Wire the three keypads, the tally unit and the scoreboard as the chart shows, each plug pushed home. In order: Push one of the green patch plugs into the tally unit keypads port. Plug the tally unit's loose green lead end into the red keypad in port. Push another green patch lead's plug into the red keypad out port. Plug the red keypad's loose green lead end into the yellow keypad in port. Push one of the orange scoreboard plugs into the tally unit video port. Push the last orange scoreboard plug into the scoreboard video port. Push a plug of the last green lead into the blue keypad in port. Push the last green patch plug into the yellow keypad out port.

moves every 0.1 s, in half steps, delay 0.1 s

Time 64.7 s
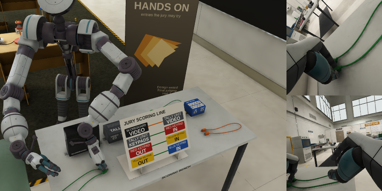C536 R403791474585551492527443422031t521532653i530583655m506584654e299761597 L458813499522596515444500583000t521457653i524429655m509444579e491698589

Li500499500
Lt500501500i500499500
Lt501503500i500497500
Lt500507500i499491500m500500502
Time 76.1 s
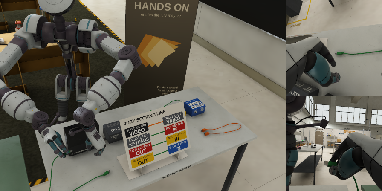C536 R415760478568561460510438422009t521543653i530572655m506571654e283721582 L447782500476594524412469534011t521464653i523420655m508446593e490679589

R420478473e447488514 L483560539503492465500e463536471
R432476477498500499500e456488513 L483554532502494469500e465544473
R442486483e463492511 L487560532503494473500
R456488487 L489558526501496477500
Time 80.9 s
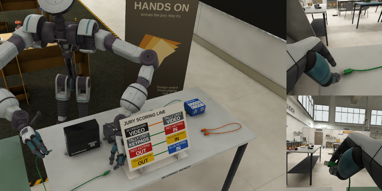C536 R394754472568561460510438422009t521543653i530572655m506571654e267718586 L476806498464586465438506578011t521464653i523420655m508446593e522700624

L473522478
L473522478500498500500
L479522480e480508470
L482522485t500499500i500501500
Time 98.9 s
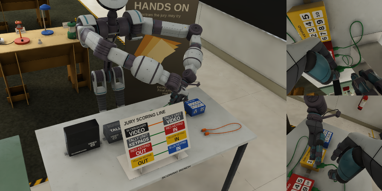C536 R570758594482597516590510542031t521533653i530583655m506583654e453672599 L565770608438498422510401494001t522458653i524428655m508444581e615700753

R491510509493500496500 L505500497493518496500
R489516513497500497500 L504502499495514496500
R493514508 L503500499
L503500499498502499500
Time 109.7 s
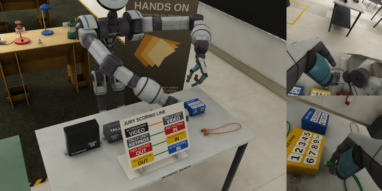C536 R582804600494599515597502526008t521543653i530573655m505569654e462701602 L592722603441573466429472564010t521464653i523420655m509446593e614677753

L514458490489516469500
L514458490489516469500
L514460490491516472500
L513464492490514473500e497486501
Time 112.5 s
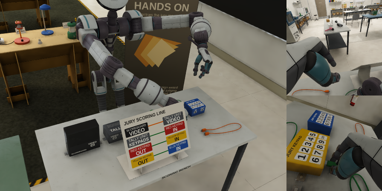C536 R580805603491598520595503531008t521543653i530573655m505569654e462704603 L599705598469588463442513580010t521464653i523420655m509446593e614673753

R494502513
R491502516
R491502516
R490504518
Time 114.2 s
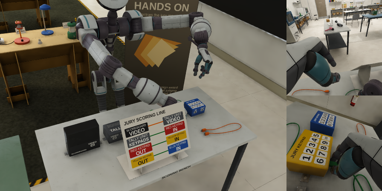C536 R579806606491597520595503531007t518545652i530574655m505572655e461703602 L599706598469588463442513580010t521464653i523420655m509446593e614673753

R500496500t503487501i500509500m500510500
R501474498t502488501i500508500
R501450498t500495500i500503500
R501424503t500499500
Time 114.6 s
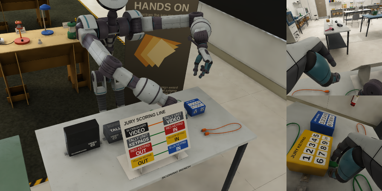C536 R579805605490597520595503531030t521533653i530583655m506583654e460702601 L598705598469588463442513580010t521464653i523420655m509446593e614673753

R497416508t500501500i500499500
R494416511
R493422515
R492432518
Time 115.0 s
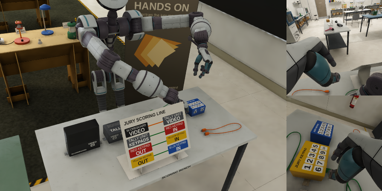C536 R579791606491598520595503531031t522532653i530584654m506584654e458690599 L599705598469588463442513580010t521464653i523420655m509446593e614673753

R492440516
R492452512
R494462511
R496478507
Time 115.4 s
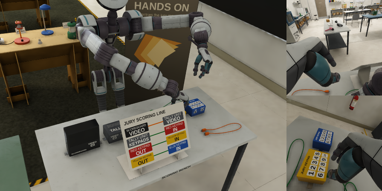C536 R577776610491598520595503531031t522533653i530583654m506584654e455679598 L598705598469588463442513580010t521464653i523420655m509446593e614673753

hold
hold
hold
hold
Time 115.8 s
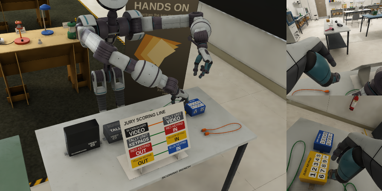C536 R576774611490598520595503531031t522533653i530583654m506584654e454677598 L598705598469588463442513580010t521464653i523420655m509446593e614673753

Rt500499501i500502501m500499500
Rt499489502i498514503m501489493
Rt499473502i495530502m501477473
Rt500462499i493535499m502476455
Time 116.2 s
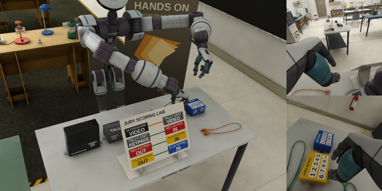C536 R576773610490597520595503531034t521530654i529588656m506580653e454677598 L598705598469588463442513580010t521464653i523420655m509446593e614673753

Rt501466497i494530495m503487454
Rm501495469
Rm500499487
Rm500498494
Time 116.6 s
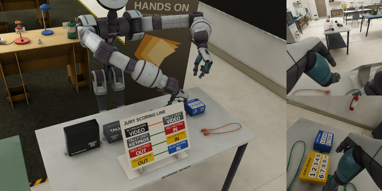C536 R576774610490597520595503531079t521491653i522625654m508556602e454677598 L599705598469588463442513580010t521464653i523420655m509446593e614673753

hold
Rt500499500
hold
hold
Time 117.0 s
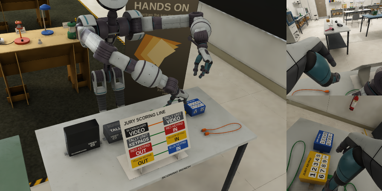C536 R576773610490597520595503531083t522487652i522625654m508554593e454677598 L598705598469588463442513580010t521464653i523420655m509446593e614673753

Lt500502501i500497501m500500501
Lt500512503i500485503m499499514
Lt500529503i501471502m498487538
Lt500539499i505461498m497452555
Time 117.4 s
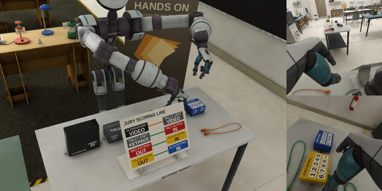C536 R576774610490597520595503531083t522486652i522625654m508554593e454677598 L599705598469588463442513580023t521472655i523409657m508446603e614673753

Lt500536496i507467496m498429543
Lm499449521
Lm500472501
Lt500503499m500488499
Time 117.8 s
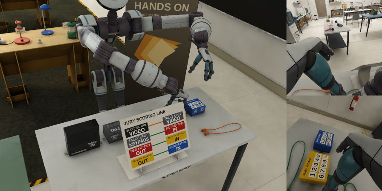C536 R576774610490597520595503531083t522486652i522625654m508554593e454677598 L599705598469588463442513580116t521512652i530371654m505380655e614673753

hold
hold
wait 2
R496494494504506493500t500504501i500497500 Lt500493501i500505501m500503500
R487490489508514488500t500508501i500494500 Lt500489501i500509501m500506500
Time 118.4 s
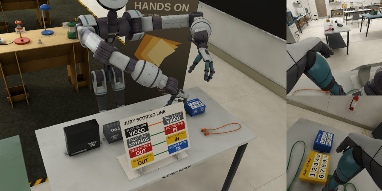C536 R576774610490597520595503531083t522486652i522625654m508554593e454677598 L599705598469588463442513580119t521514652i530371654m505370654e614673753

R477486480512520483500t500510501i500492500 Lt500488501i500511501m500509500
R475484481513522479500t500511501i500492499 L496502499t500489500i500510500m500510500
R472484476516526476500t500509501i500491500 L494516500498502499500t500489500i500510500m500511500
R472486478516528476500i500490500 L492532499494504500500t500489500i500510500m500511500
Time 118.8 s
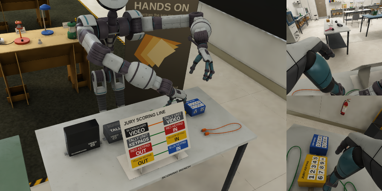C536 R574771608504596527598491520067t522497655i522615655m508554593e442678593 L599705598469588463442513580097t521500653i530383655m505380654e614673753

R472486476516530476500t500503498i500490500 L492548499489506501500t500489500i500510500m500511500
R473486478516530478500t500505499i500490500 L490554499487508500500t500489500i500510500m500511500
R472492478516532478500t500508500i500490500 L487566502487510500500t500489500i500510500m500511500e503526518
R473492480515532480500t500510500i500489500 L483572501487510500500t500491500i500511500m500510500e502526513
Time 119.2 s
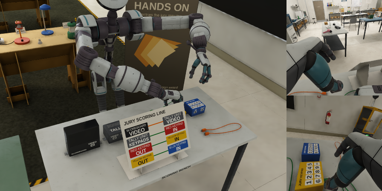C536 R570768604523591533597475501055t522504653i522604655m508554593e425684588 L597712598468586460445517581073t521487653i530395655m506392654e614677755

R472494478515532482500t499511500i500489500 L484574499485510499500t500491500i500511500m500510500e503530511
R473496480516532484500t500510500i501489500 L482578498485512499500t500492500i500507500m500511500
R473502480515534486500t500510500i501489500 L484580499485512501500t500493500i500505500m500506500
R477502482514536490500t500510500i501494500 L484576499483510501500t500498500i500504500m500505500
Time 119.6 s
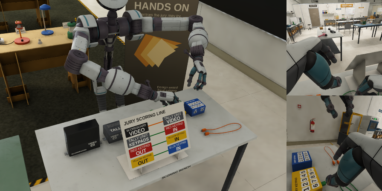C536 R564765600545582535589463474034t521517653i522588655m508554593e411689586 L593728598465582454452526583045t521474653i530410655m506408654e615683757

R477506482513536494500t500511500i501496500 L485576499483510501500t500502500i500501500m501500500
R478510484511534497500t500511500i500498500e479494499 L483578501485512501500t500498500i500504500m500502500
R477516482510536501500t500500499i500497500e483496501 L484580499485512501500t500499500i500501500
R477518482511536504500t500503499i500494499m500500499e489494501 L482578498485510499500t500498500i500502500m500501500
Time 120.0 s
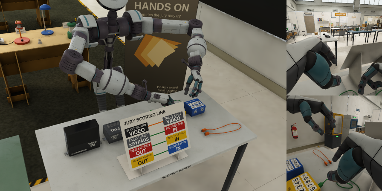C536 R560766596557576530577462450018t522530654i523581655m508554593e404689585 L590743598461576448458535584040t521472653i530413655m506411654e615692758

R477522482512536508500t500503500i500500499m500501500e497488501 L484576497485510499500i500499500m500502500
R477526482511536510500i500502500e506482500 L485576499485510501500
R478526482511536512500t500504500m500500501e510486501 L485570499485510501500m500501500
R478526482510536514500t500502500i500498500e515490501 L487572500485508499500
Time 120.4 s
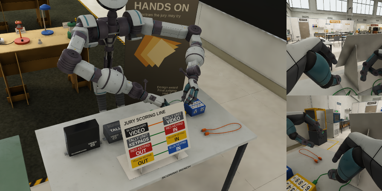C536 R556770592560576523565469431014t522532653i523578654m508555592e403687585 L586756597458572445464543583037t521471653i530414655m506413654e614706757

R480528483511534516500i499500500e523484501 L486562497485508499500
R481530481511532516500t500502500i500498500e531476502 L488562498487508500500e483576501
R482528484511530516500t500501500i500502500e528486503 L488552498489508501500
R484526484509528516500i500501500e518502502 L492552499491506501500
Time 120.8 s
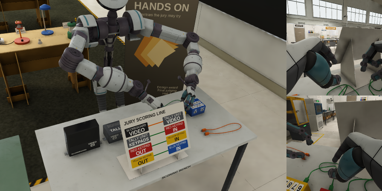C536 R551775588558580515549480415012t522535653i523579655m508554593e406685585 L583769597454566441469551581036t521471653i530413655m506414654e611721757

R487524487508522515500e518506502 L492542499491504501500
R491520491506518513500 L490540499492504499500
R494512492505514510500 L492530497494504500500
R496510494504510508500 L494528500494504500500
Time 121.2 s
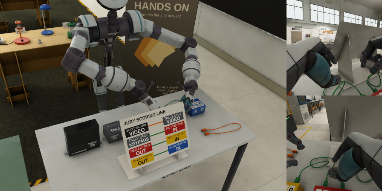C536 R547781585552585510533491406011t522536653i523580655m508554593e409686586 L581779596451562439473556578036t521471653i530413655m506414654e608730757

R497506497 L496516501
hold
hold
hold
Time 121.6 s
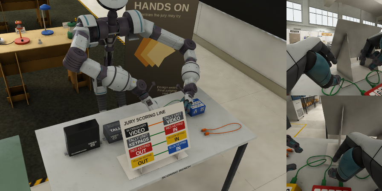C536 R546783584549587509529494404011t522536653i523580655m508554593e411685586 L580783596450560438474558577036t521471653i530413655m506414654e607734756

hold
B500501500
B501504500
B502509500
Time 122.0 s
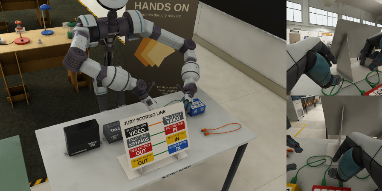C536 R546782584549587509529494404011t522536653i523580655m508554593e411685586 L580783596450560438474558577036t521471653i530413655m506414654e607734756

B503514500
B503519500
B504524500
L504502501 B505529500
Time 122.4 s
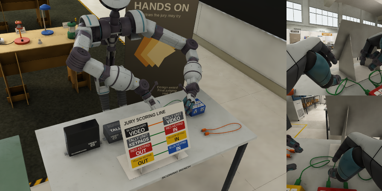C536 R552782586549587509529494404011t522536653i523580655m508554593e416685587 L586783598450560438474558577036t521471653i530413655m506414654e612734758

B506532499
B507535499
B507537499
B507539500
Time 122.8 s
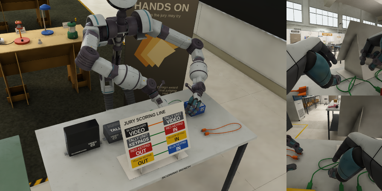C536 R565782589549587509529494404011t522536653i523580655m508554593e428685591 L598783602450560438474558577036t521471653i530413655m506414654e624734761

B507540500
B508541500
B508540500
B507539499
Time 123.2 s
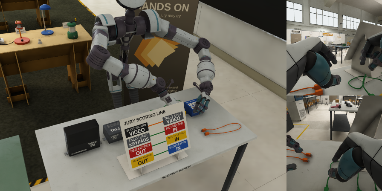C536 R580782594549587509529494404011t522536653i523580655m508554593e443685596 L614783607450560438474558577036t521471653i530413655m506414654e639734766

B507537499
B506535499
B506531500
B505528500
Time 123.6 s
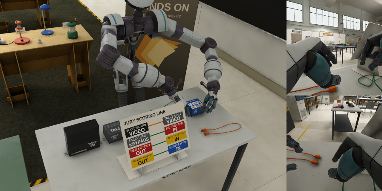C536 R595782599549587509528494404011t522536653i523580655m508554593e458685601 L628783611450560438475558577036t521471653i530413655m506414654e654734770

B505524500
B503519500
B503514500
L496498499 B502509500
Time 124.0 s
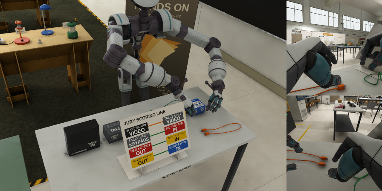C536 R604783601549587509528494404011t522536653i523580655m508554593e467685604 L637783614450560438475558577036t521471653i530413655m506414654e664734773

hold
hold
hold
R509512484 L509504484
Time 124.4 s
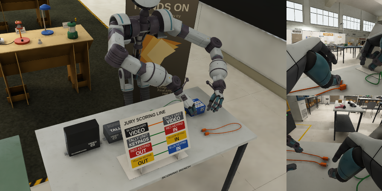C536 R605782602549587509528494404011t522536653i523580655m508554593e470685604 L639783614450560438475558577036t521471653i530413655m506414654e666734774

R525526470 L522510472
R535544457e533528503 L533516458
R537552453e537532504 L535518457
R532554456e536536506 L532514460501500498500
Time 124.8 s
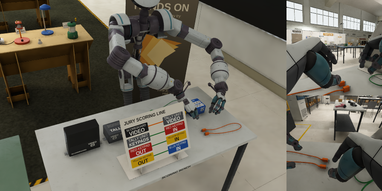C536 R610788595549587509529494404011t522536653i523580655m508554593e473688605 L643785608450560438475558577036t521471653i530413655m506414654e666734768

R524556466e530542506 L526512466
R516554476e523542506 L520508471
R509552484 L516508478
R505544491 L511504487
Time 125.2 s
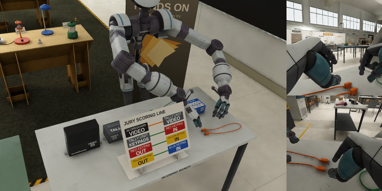C536 R614799589549587509529494404011t522536653i523580655m508554593e480695606 L648787601450561438475558577036t521471653i530413655m506414654e666733759

R503536497
R500522500
hold
hold
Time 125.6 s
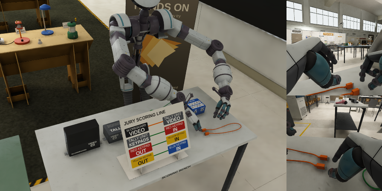C536 R615805588549587509529494404011t522536653i523580655m508554593e481702606 L649788600450561438475558577036t521471653i530413655m506414654e665733758

R500500500500498500500
hold
hold
hold
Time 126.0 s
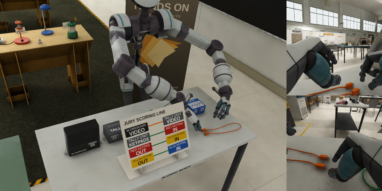C536 R615805588549587510529494405011t522536653i523580655m508554593e481702606 L649788600450561438475558577036t521471653i530413655m506414654e665733758

hold
L500500500
R502498501
hold
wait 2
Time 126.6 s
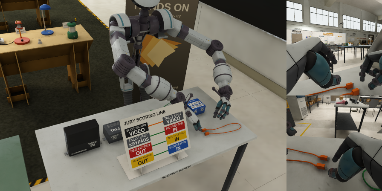C536 R615805588549587510529494405011t522536653i523580655m508554593e481702606 L649788600450561438475558577036t521471653i530413655m506414654e665733758

R511508504500496500500e514500503
R522514505500492500500e523504506
R532520506500488500500e531510508
R532522504500488500500e529512508
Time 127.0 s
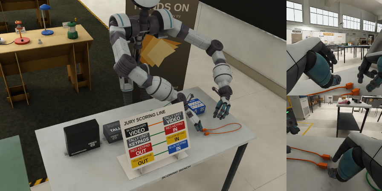C536 R617807589549587511532494405011t522536653i523580655m508554593e484702607 L649788600450561438475558577036t521471653i530413655m506414654e665733758

R530524506500490500500
R522524505500494500500t500501500i500499500
R515516505t499505500i500496500
R509514503
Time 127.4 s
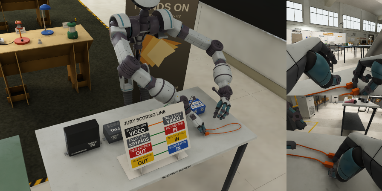C536 R624812590548587515539494408010t522536653i523579655m508554593e489705608 L649788600450561438475558577036t521471653i530413655m506414654e665733758

Rt500504500i501496500
Rt499504500i500496500
Rt499504500i500496500
Rt499504500i500496500
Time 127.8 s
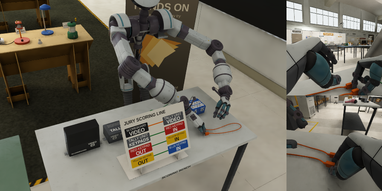C536 R624812591548587515539494408002t522542653i524574655m508554593e490707609 L649788600450561438475558577036t521471653i530413655m506414654e665733758

Rt499505500i501495500
Rt499503499i500497499m500500499 L498496499502500501500
R500494500t499507497i501494497m500500497 L485482506503504505500
R501480503t500511496i502490496m500499496 L468464515503508509500
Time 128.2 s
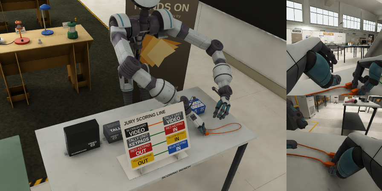C536 R624812590548587515539494408000t523543654i524572655m508554593e490706609 L648788600450561438475558578036t521471653i530413655m506414654e665733758

R501460509502500501500t500509497i501491497m500500496e499460496 L448444525504512514500
R497444516506500502500t501505499i501495499m500500496e501440496 L438434534505514516500
R494434532509500505500t501504499i501496499m500500496e501426496 L441434544512506515500
R492430544513500506500t501505498i501494498m500500496e501418498 L457444547518496508500
